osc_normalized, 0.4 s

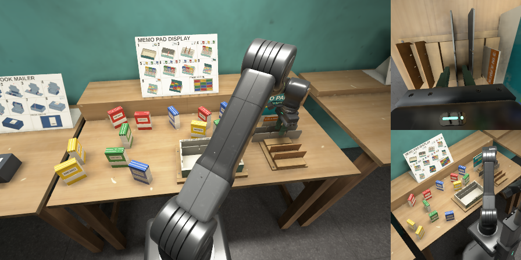R 497 -478 83, 0 1 -100, 100 1 0, 30. Base. Head -6 44. Camera -87 -11 698, 71 -8 -70, -11 -99 0

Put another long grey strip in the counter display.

[0.000, 0.001, -0.096, 0.000, 0.000, 0.000, 0.45, 0.000, 0.000, 0.000, 0.000, 0.000]
